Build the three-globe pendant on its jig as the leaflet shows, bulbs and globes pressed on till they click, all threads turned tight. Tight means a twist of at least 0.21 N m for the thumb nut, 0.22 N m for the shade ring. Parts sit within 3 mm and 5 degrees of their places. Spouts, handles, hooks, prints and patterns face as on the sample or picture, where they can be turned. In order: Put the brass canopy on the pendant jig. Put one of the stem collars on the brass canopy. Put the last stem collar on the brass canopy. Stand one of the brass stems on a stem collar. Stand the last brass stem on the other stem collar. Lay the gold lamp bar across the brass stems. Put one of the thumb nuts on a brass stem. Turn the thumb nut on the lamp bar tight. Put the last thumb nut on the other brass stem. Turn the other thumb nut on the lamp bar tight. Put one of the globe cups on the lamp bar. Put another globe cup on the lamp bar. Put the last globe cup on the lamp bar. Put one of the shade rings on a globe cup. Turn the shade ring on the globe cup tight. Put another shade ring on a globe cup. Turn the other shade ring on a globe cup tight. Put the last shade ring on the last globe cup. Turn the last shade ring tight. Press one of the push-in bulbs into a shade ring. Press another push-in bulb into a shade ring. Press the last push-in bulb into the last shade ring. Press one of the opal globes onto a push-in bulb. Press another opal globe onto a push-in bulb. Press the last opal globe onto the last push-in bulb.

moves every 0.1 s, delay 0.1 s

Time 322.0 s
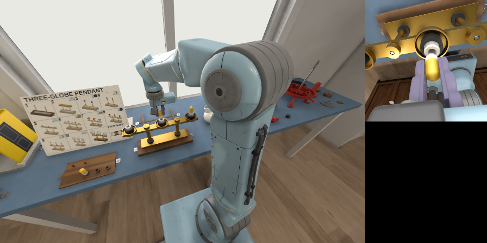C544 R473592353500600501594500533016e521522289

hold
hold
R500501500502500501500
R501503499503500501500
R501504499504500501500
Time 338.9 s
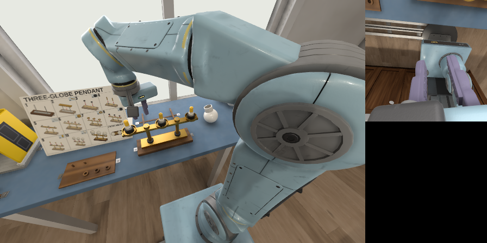C544 R463569324499600505579498561027e527519272

R506506527507492499500
R507507531508491499500
R509508534509489498500
R510509538510488497500
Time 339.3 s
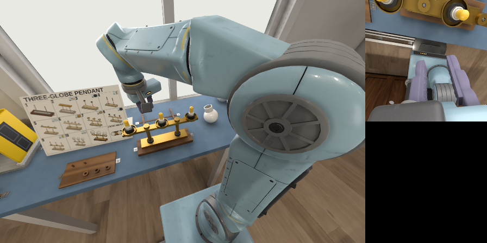C544 R466572337500599515571489570027e526520275

R512509540510487496500
R514509542511486495500
R516509544511485494500
R518508545512483493500
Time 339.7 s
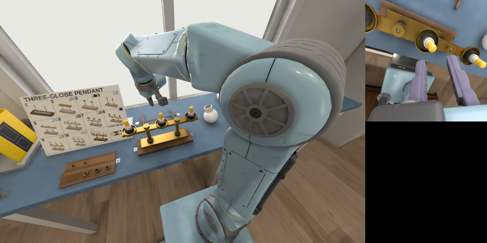C544 R471576354502595530554474580027e525520279

R520508546512482492500
R522508546512482491500
R524509546512481490500e504502515
R526509545512479489500e506502516
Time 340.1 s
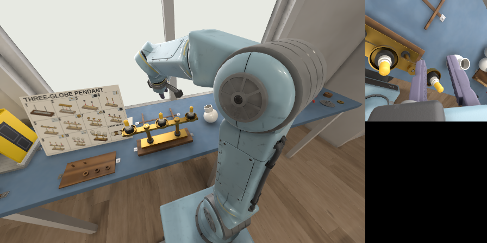C544 R481579374503588547527454585027e525521285

R528508546513478487500
R527509543512478486500
R527509540512478485500
R529509538512478484500
